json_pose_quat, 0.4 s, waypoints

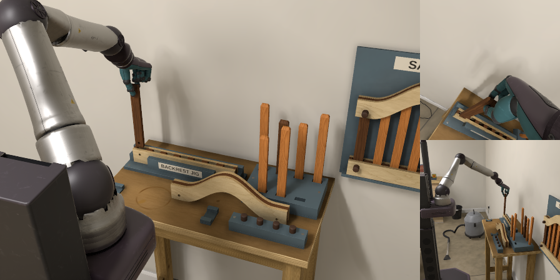R 659 211 1071, 2 0 -100, 100 -7 2, 0, tips 15 36 124, 16 58 125, 7 45 63, -10 43 56, -22 42 51. Base. Camera -539 -475 1761, 79 29 -54, 34 -94 -2
{"arm": {"position": [0.659, 0.211, 1.071], "rotation": [0.005, 0.730, 0.683, 0.007], "gripper": 0.000, "thumb": [0.015, 0.036, 0.124], "index": [0.016, 0.058, 0.125], "middle": [0.007, 0.045, 0.063], "ring": [-0.010, 0.043, 0.056], "little": [-0.022, 0.042, 0.051]}, "base": [0.000, 0.000, 0.000]}

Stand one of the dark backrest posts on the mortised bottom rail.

{"arm": {"position": [0.667, 0.211, 1.062], "rotation": [0.005, 0.736, 0.676, 0.006], "thumb": [0.016, 0.049, 0.119], "index": [0.018, 0.044, 0.120], "middle": [0.007, 0.044, 0.063], "little": [-0.021, 0.041, 0.052]}}
